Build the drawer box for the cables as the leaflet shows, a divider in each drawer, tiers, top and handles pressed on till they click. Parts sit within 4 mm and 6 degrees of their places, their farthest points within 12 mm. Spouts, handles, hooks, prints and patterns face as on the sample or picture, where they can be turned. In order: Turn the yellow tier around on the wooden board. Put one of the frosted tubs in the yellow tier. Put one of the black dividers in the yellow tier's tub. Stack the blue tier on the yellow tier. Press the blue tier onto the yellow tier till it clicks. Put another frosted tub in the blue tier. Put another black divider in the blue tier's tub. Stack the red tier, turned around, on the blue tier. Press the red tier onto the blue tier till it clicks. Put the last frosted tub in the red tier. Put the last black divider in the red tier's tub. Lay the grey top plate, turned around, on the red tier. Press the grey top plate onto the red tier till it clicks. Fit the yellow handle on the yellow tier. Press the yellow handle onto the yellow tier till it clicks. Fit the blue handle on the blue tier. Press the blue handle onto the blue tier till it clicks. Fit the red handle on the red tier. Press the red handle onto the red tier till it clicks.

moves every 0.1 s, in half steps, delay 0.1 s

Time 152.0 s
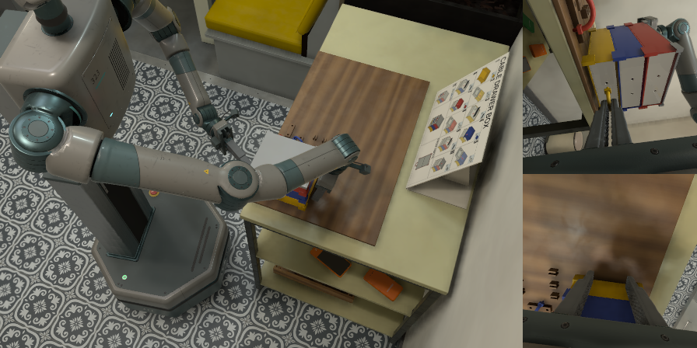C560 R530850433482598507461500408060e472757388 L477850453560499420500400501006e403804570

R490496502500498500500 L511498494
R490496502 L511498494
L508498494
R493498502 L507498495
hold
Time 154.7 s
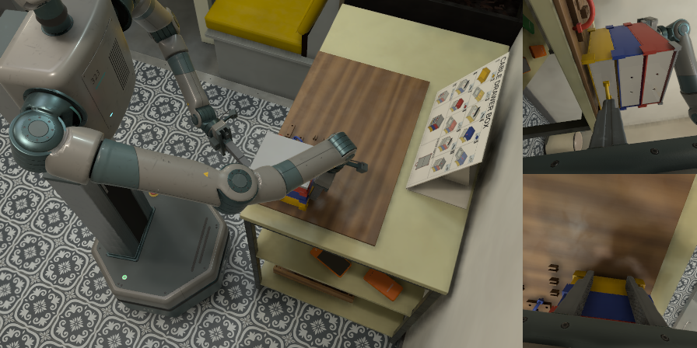C560 R528850433483598507462500408060e471758385 L476850453561498420499400501000e402805570

R464508517 L532498485
R462510520 L534498485
R460508521
hold
hold
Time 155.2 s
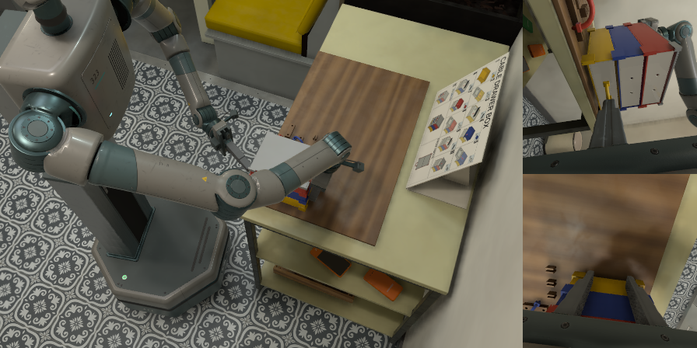C560 R528851433487599505461499408060e471758382 L476850453560498420499400502000e403804570

hold
R472502520 L525498490
R481500515 L517498493
R489496512 L507498498
R499494504 L496498502
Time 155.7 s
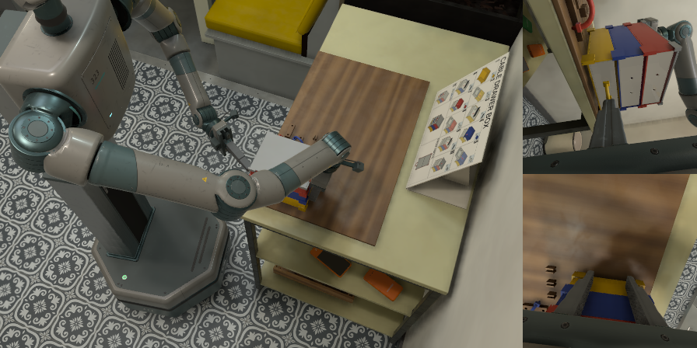C560 R528851433487599505461500408060e471758382 L476850453560498420499400502000e403804570

R507494498 L485498505e480500501
R514494493 L474498509500498503500e476496509
R518478492 L470490519496496510500e467490516
R512462492 L478482528493492520500e460484524
R507446495 L494476534489488530500e449482525
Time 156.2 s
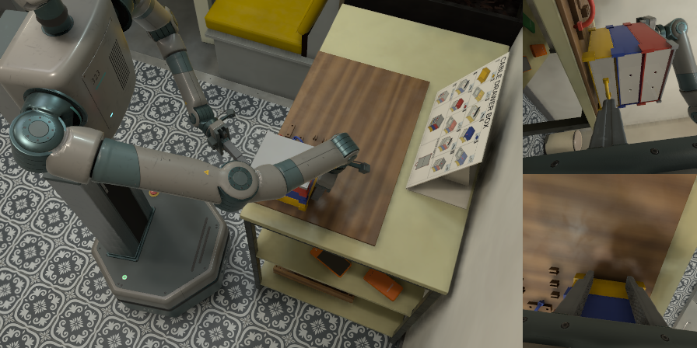C560 R530850433482598507462500408060e472757388 L473849454561499421501400502000e400804571

R501440496 L505472537488484538500e440484519
R500444497 L515470537488482540500
R497454497 L518468537487480542500
R496472499 L521470537487480542500
L522472535487480542500
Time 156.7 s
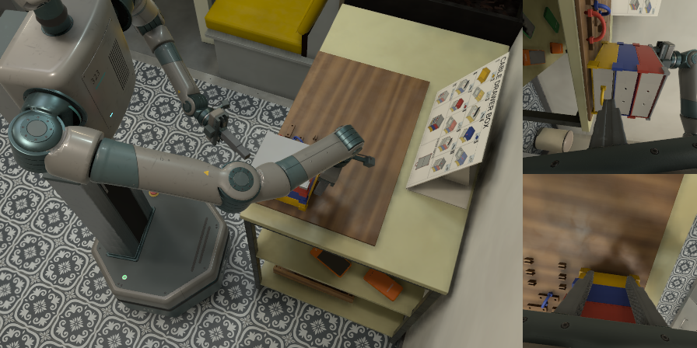C560 R531839433482598507462500408060e474752383 L475844463569511428528405512000e383800574

L523474534487480542500
L526478534487480542500e344540344
L528484535488480540500
L532492536490478542500
L535498536489478543500
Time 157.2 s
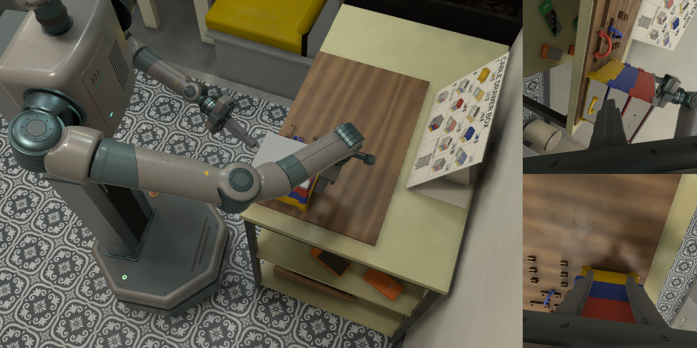C560 R531838433482598507462500408060e474751383 L480839469572524435550417524000e359806554

L536498534489478543500
L536496532489480543500
L536494532489480543510
L536496529489480543506
L536498529489478543508
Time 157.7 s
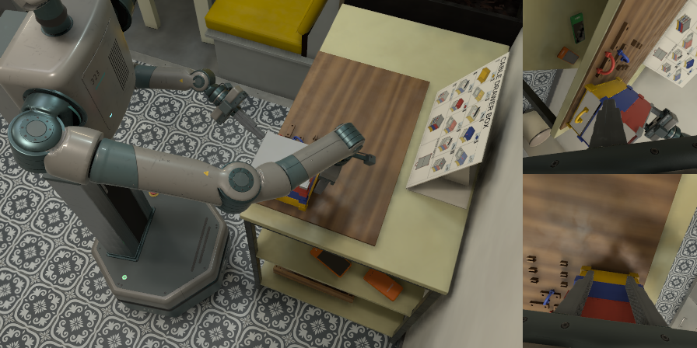C560 R531838433482598507462500408060e474751383 L489838476570543443569440540011e358814525

L540500527489478543500
L544504525489480543508e589530459
L550508522489480543500e601528469
L551512521489480543506e608526477
L552514519489480543500
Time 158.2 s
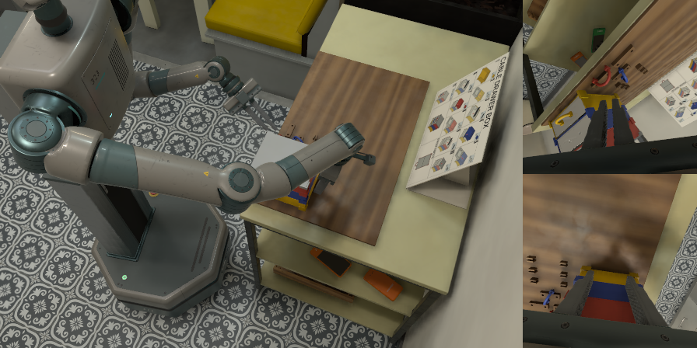C560 R531838432482598507462500408060e474751383 L497839481563558448576465554010e371819517

L552514519490480542505
L551512518490482539500
L545510515490484536500
L535506512493488529500
L523504507496492520500
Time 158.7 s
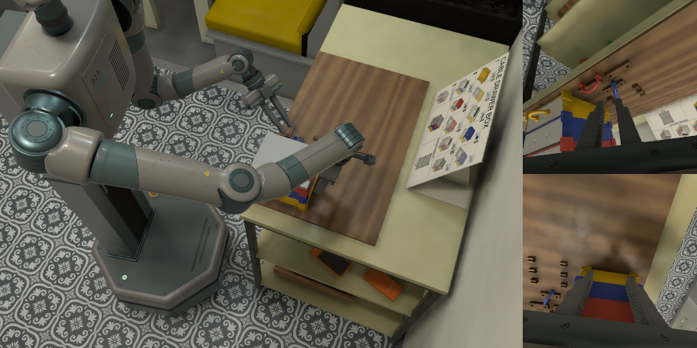C560 R531838433482598507462500408060e474751383 L508842485551570450575492566021e393822513

L512500505498494511500
hold
hold
hold
L502506494
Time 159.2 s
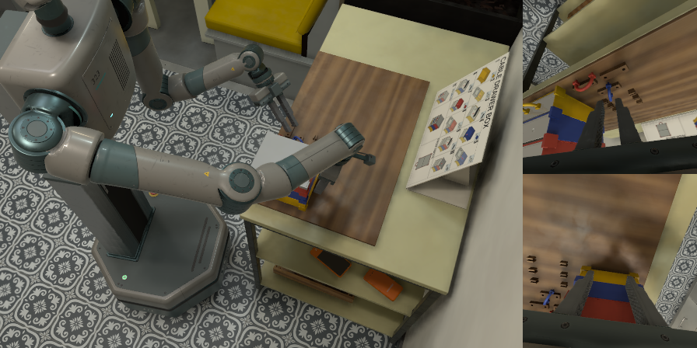C560 R531838433482598507462500408060e474751383 L511843486546574451572501569021e400822512

L508514488
L516524482
L520530477
L521530476501500498500
L520530477
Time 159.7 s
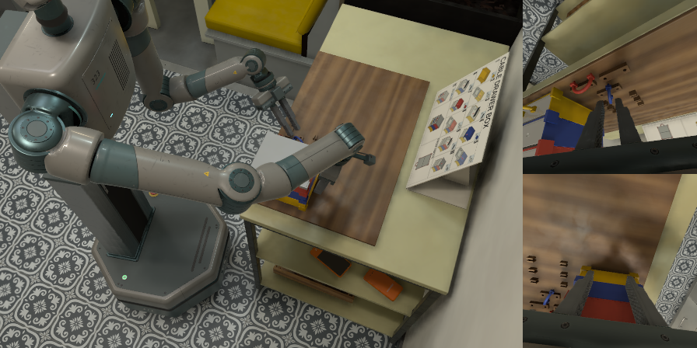C560 R531838433482598507462500408060e474751383 L513846484546574451572501569021e401822511

L516526479
L512522484
L506514490
hold
hold
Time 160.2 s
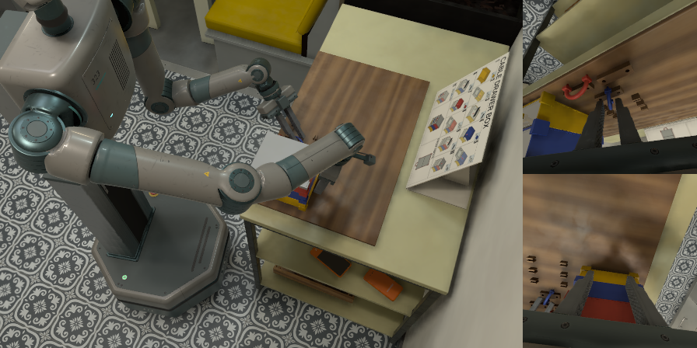C560 R531838433482598507462500408060e474751383 L517852480547574451572500569021e403822508

L498498499500500500479
hold
hold
hold
hold
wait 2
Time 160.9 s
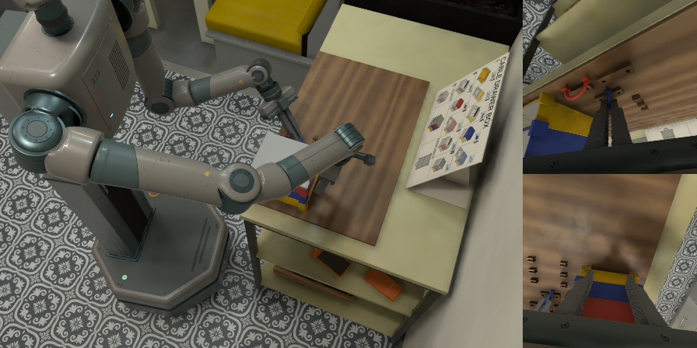C560 R531838433482598507462500408060e474751383 L517852480547574451572500569006e403822508

L498484499
L497470500
L496446502501502496500
L490432505502504491500
L478434510504512480500
L466448515505518470500
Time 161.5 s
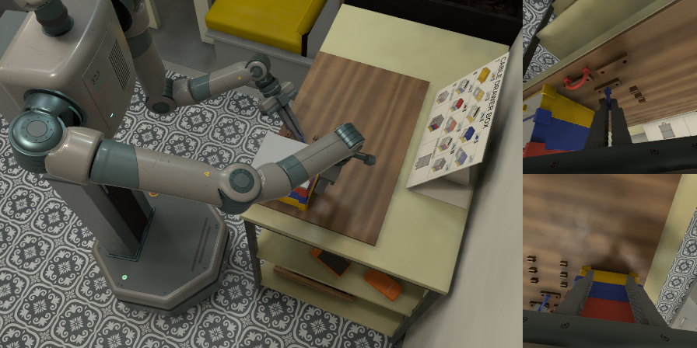C560 R531838433482598507462500408060e474751383 L517844481548573451573498568006e403822509

L456462520506522460500
L452466522506524457500
L452468522507524456500
L452468519507524456500
L453472514507524456500
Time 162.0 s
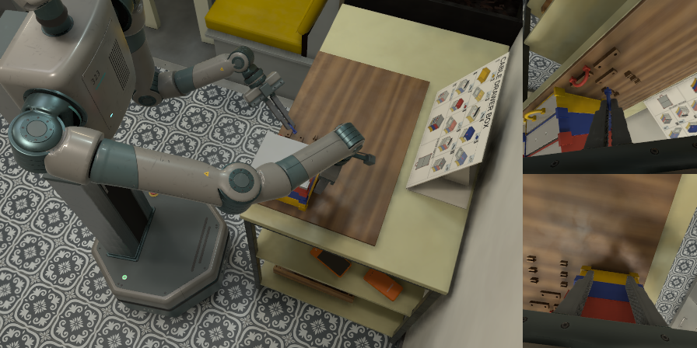C560 R531838433482598507462500408060e474751383 L508836485558561446579473555006e386821520

L454476507507524456500e419480562
L453480499507524456500
L454484489507524456500
L454488483507524456500
L453490478507524456500
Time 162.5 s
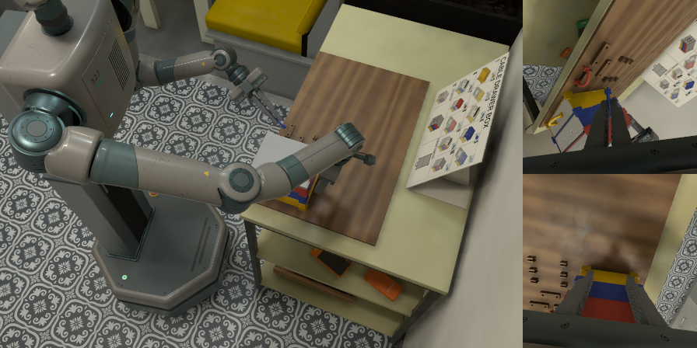C560 R531838433482598507462500408060e474751383 L499832485565544438575447540006e370817531

L455490476509524457500
L455492476509524457500
L453492475509524457500
L453492475508524454500
L451494471508524454500
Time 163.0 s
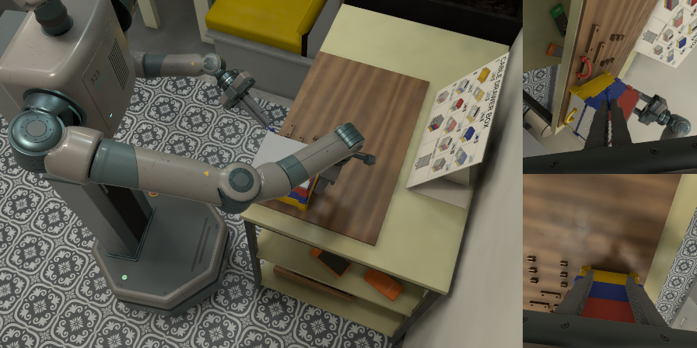C560 R531838433482598507462500408060e474751383 L491831481565530430562426526006e362812539

L454496465508524454500
L455502455509526457500
L455506445509526457500
L456512438509526457500
L455514434508524454500
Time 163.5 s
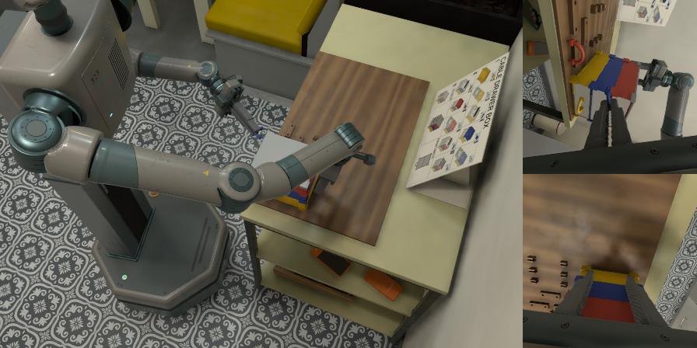C560 R531838433482598507462500408060e474751383 L481831474559515420539409512006e358810542

L456514432508524454500
L457516431510524455500e511516454
L470518431509522460500
L486522437506520466500
L505520451504514477500
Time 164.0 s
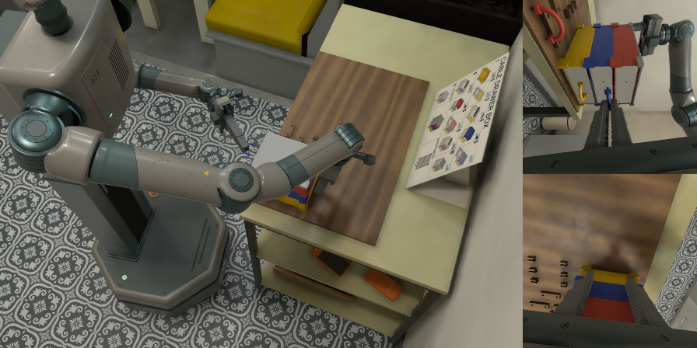C560 R531838433482598507462500408060e474751383 L473834460547503412510401502006e359813533

L518516468
L517508483
hold
hold
L498500499
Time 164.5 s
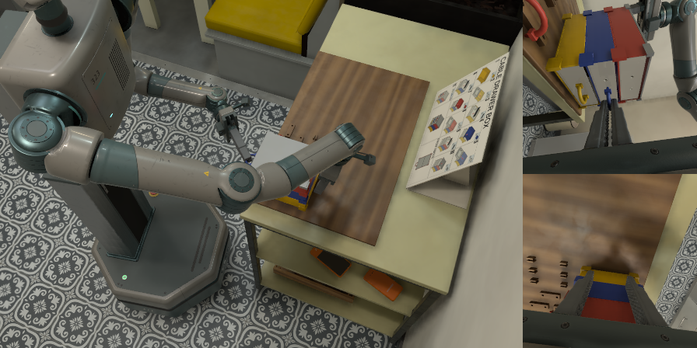C560 R531838433482598507462500408060e474751383 L476837453542500409500400500006e366816529

hold
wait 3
L499498502
hold
hold
R496498499 L504500498
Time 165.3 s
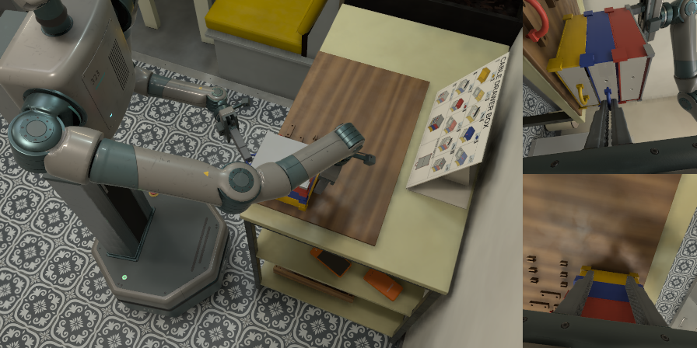C560 R531838433482598507462500408060e474751383 L476838453542500409500400500006e366816529

R494498500 L508500497500500503500
R493498499 L511500496502500504500
R492498501 L512498495
R492498501 L514498493
R490498502 L512498492502500501500
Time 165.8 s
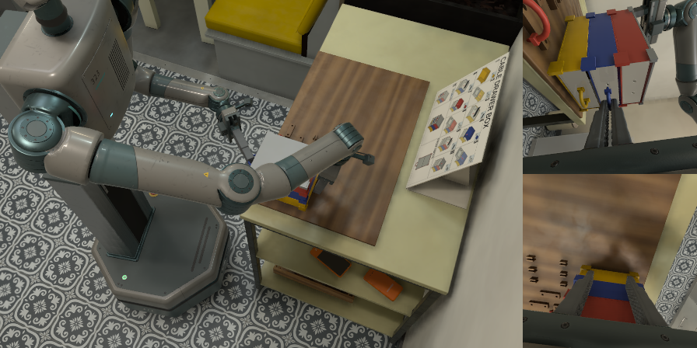C560 R530838433482598507462500408060e474752382 L478838453542501409502400500006e368817529

R490498502e500496497 L511498494
R489498501e501496496 L508498494
L507498495
R492498501 L504498495
R492498501 L503498497
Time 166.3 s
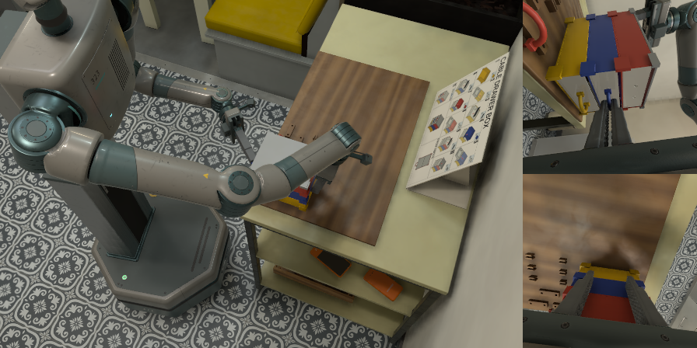C560 R529838433482598507462500408060e474751381 L480838452542502409503400499006e371817529

R492498501
hold
hold
hold
L498498499500500500513
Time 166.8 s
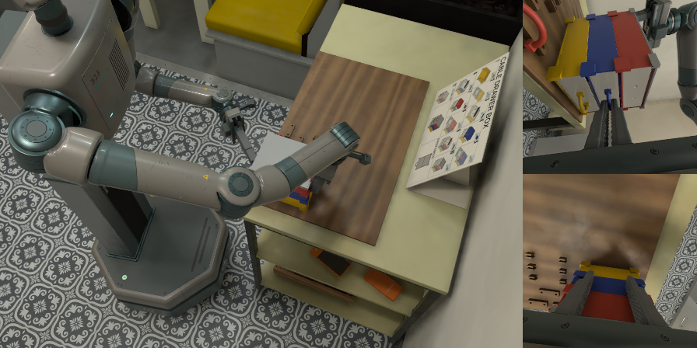C560 R529838433482598507462500408060e473751380 L480838452542502409503400499006e371817529

hold
L498498499
hold
L495498503
L484498510
L473498516
L466498521
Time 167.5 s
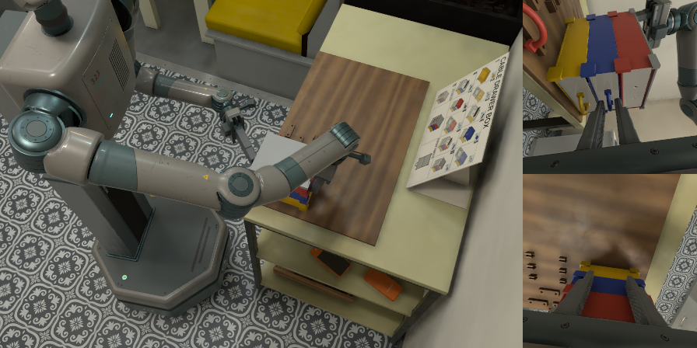C560 R528838433482598507462500408060e473751380 L480838452542502409503400499019e370817530

L469500518
hold
R497498500 L489498501498500499488
L497498492
L501498487500500500481
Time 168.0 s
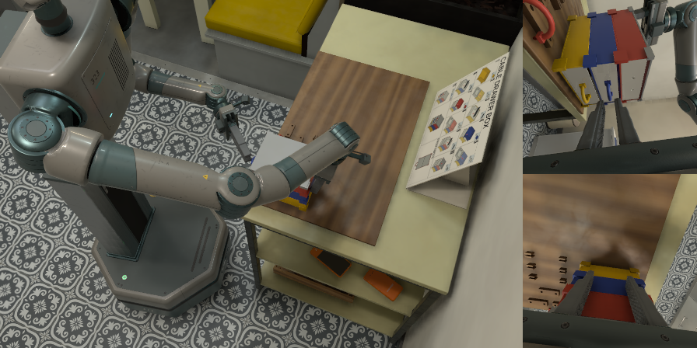C560 R528838433482598507462500408060e473751380 L475838455542502409503400499019e366815532

L503498487
R494498500 L509498489
R486500504 L514498491e518506489
R478504507 L519498490
R468508512 L527498487
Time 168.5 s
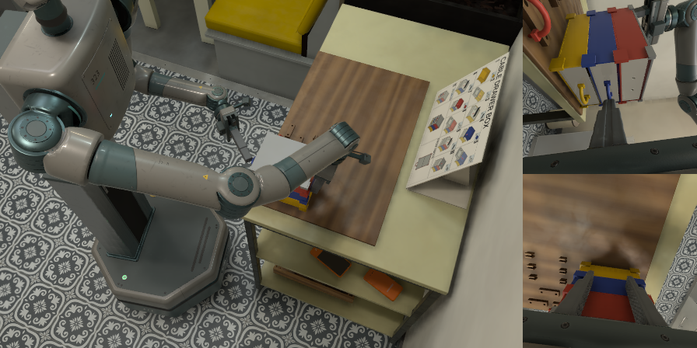C560 R529838433482598507462500408060e473751380 L476838453541502409503400499000e367816531

R463510515 L532498485
R459510520 L534498485
L534498485
R459508525
hold
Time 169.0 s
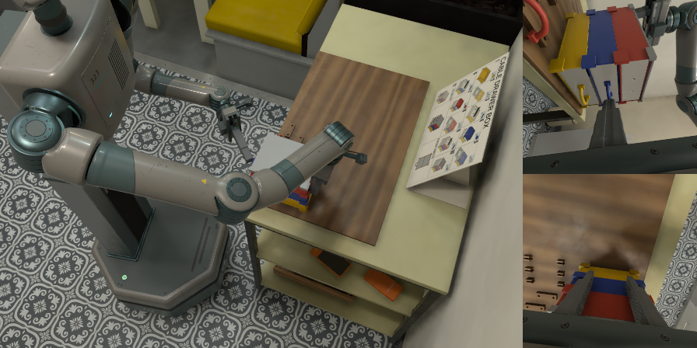C560 R528839432487599505461500408060e473751377 L477838453539502408503400500000e369816531

hold
hold
R466504521 L525498490
R477500517 L515498492
R487496512 L505498497
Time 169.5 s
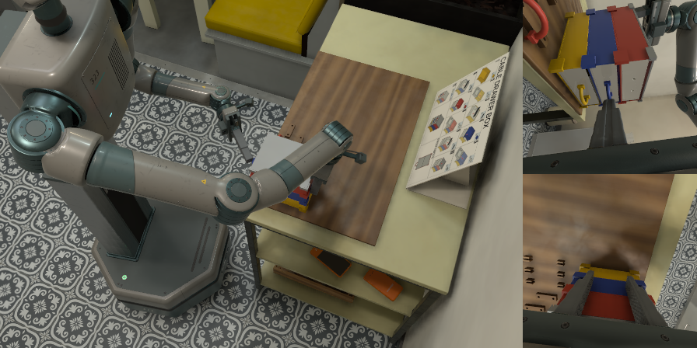C560 R528839432488599505461500408060e473751377 L477838453539501408503400500000e369816531

R495494509 L496498502
R504496501 L485500505500496500500
R511494494 L474500512502500501500
R516480490 L472502523506502511500
R515462492 L478502534513502522500
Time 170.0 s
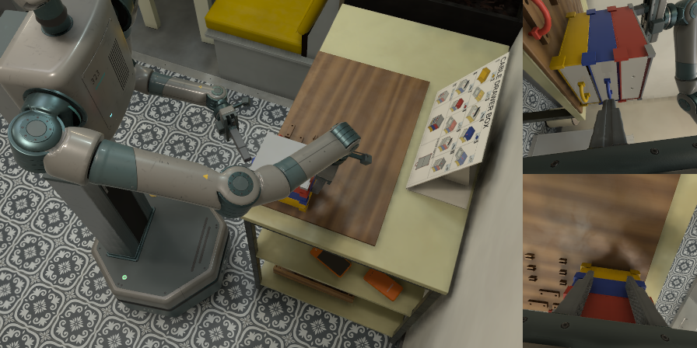C560 R530838432482598507462500408060e474751381 L474838455540503408504400499000e365815532

R508448497 L491504540519500533500e502484568
R501442496 L500506543522498538500
R498446499 L507506543524496542500
R497454497e506470487 L510506543524496542500
R497470497e504478493 L516506543524494542500
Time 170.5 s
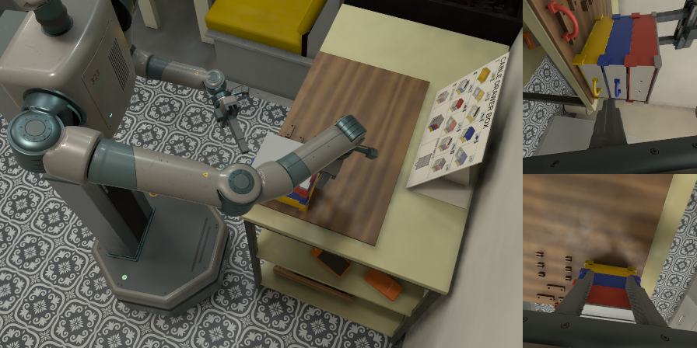C560 R532828432482598507462500408060e475747380 L473839463538524411527405486000e366812544

L520506541524494542500
L524506540526494544500
L526506537526494544500
L529506536526496544500
L529504536526496544500
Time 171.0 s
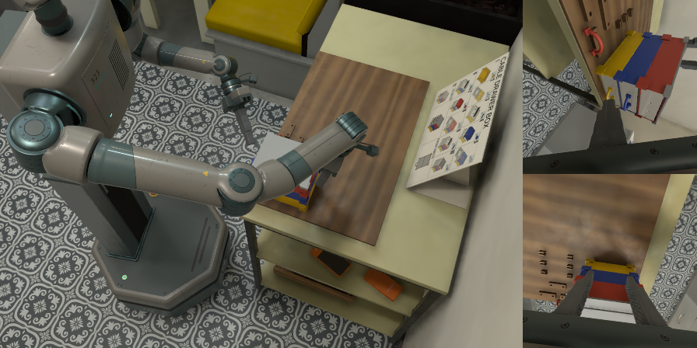C560 R532826432482598507462500408060e475744378 L478841471529550418555421472000e377811555

L529502536524496542500
L531502535525494541510
L532502536527494542507
L536502534527494542500
L540500533526496544505
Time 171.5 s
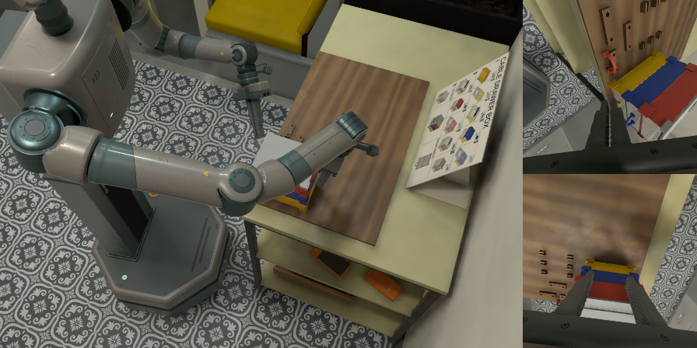C560 R532826432482598507462500408060e475744378 L485842478514570430576447462004e397811560

L543500530526496544511
L549498529526496544500
L550498528524496542505
L548498524524496540500
L544496523522496535500
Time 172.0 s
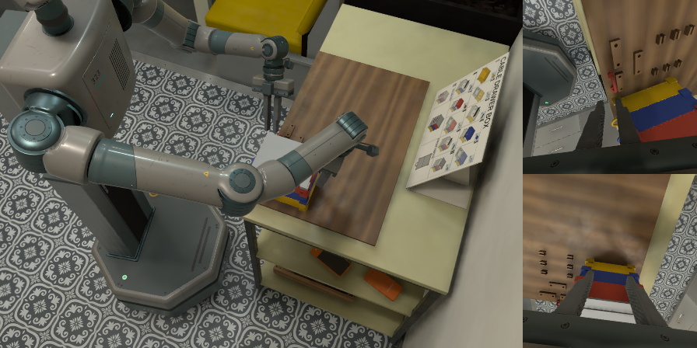C560 R532826432482598507462500408060e475744378 L496842485490583444589483458020e428806558

L534496516519498527500e591468490
L523496513513498519500e568468501
Le542476507
L503496503503498505503
L499496502502500501500
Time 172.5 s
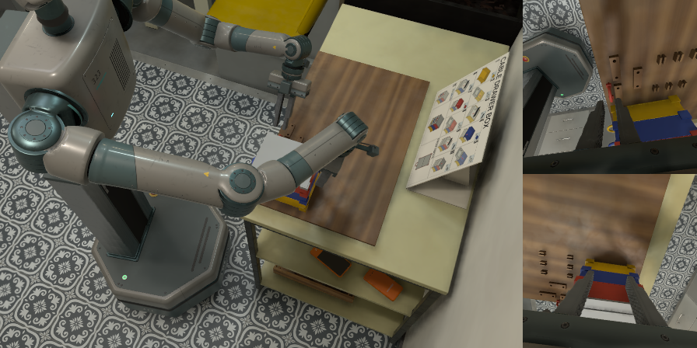C560 R532826432482598507462500408060e475744378 L501842488478585452591500459024e440801558

L498496499
hold
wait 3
L495506493
L495516488500498500500
L493528481
